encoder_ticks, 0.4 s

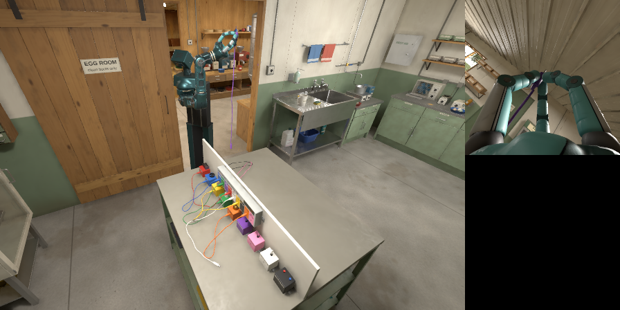R joints -46 99 79 81 -71 38, 284 460 1835, 0 70 71, 87 -36 35, 8, tips 0 -14 152, 7 4 150, -13 7 152. Torso joints 714. Base. Camera 1540 884 1943, -79 -26 -56, -33 94 3
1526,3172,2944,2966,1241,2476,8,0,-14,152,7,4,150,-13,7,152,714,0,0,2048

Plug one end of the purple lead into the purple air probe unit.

1526,3172,2946,2965,1240,2478,0,0,-10,151,8,4,150,-10,2,150,714,-8,1,1886
